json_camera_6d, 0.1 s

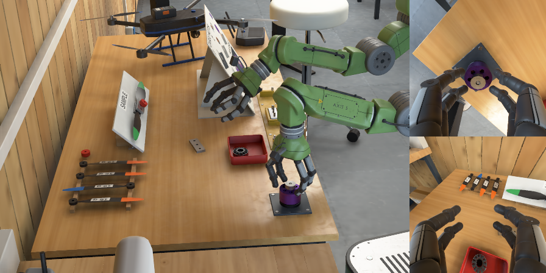R 34 -80 1857, -75 66 0, -37 -42 83, 60, tips 18 -38 147, 18 38 147, -18 38 147, -18 -38 147. L 224 124 1705, 5 88 48, -78 -27 57, 50, tips 19 35 147, 18 -31 147, -18 -26 147, -18 31 147. Base. Camera 994, -4 -88 -48
{"right": {"position": [0.034, -0.080, 1.857], "rotation": [-0.549, -0.618, -0.563, -0.369, -0.425, 0.827], "gripper": 0.060, "thumb": [0.018, -0.038, 0.147], "index": [0.018, 0.038, 0.147], "middle": [-0.018, 0.038, 0.147], "ring": [-0.018, -0.038, 0.147]}, "left": {"position": [0.224, 0.124, 1.705], "rotation": [-0.628, 0.399, -0.668, -0.776, -0.267, 0.571], "gripper": 0.050, "thumb": [0.019, 0.035, 0.147], "index": [0.018, -0.031, 0.147], "middle": [-0.018, -0.026, 0.147], "ring": [-0.018, 0.031, 0.147]}, "base": [0.000, 0.000, 0.000]}

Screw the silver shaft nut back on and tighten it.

{"right": {"position": [0.034, -0.080, 1.857], "rotation": [-0.549, -0.618, -0.563, -0.369, -0.425, 0.826], "gripper": 0.060, "thumb": [0.018, -0.038, 0.147], "index": [0.018, 0.037, 0.147], "middle": [-0.018, 0.038, 0.147], "ring": [-0.018, -0.038, 0.147]}, "left": {"position": [0.224, 0.123, 1.704], "rotation": [-0.635, 0.397, -0.663, -0.771, -0.270, 0.577], "gripper": 0.070, "thumb": [0.019, 0.045, 0.147], "index": [0.018, -0.045, 0.147], "middle": [-0.018, -0.050, 0.146], "ring": [-0.018, 0.045, 0.147]}, "base": [0.000, 0.000, 0.000]}
